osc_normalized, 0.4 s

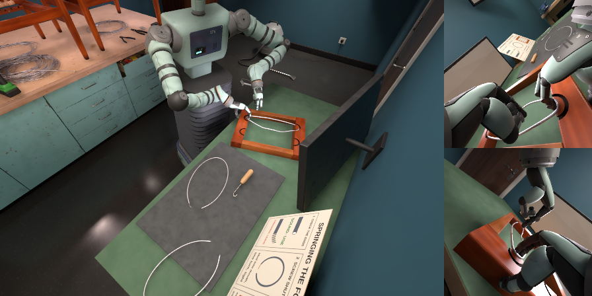R 359 71 41, 28 22 -94, 74 57 35, 48, tips 13 7 104, 17 66 105, 4 68 105. L 391 136 90, 24 -10 -97, -89 37 -26, 0, tips 18 -37 67, 15 -40 105, 5 -37 62. Base. Camera 1043 -569 834, -53 38 -76, 57 82 1

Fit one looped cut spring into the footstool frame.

[0.042, 0.035, -0.001, 0.000, 0.000, 0.000, 0.19, -0.001, -0.054, 0.007, -0.002, 0.033, 0.001, 0.003, 0.018, 0.000, 0.000, 0.000, 0.000, 0.000, 0.000, 0.000, 1.00, 0.000, 0.000, 0.000, 0.000, 0.000, 0.000, 0.000, 0.000, 0.000, 0.000, 0.000, 0.000]
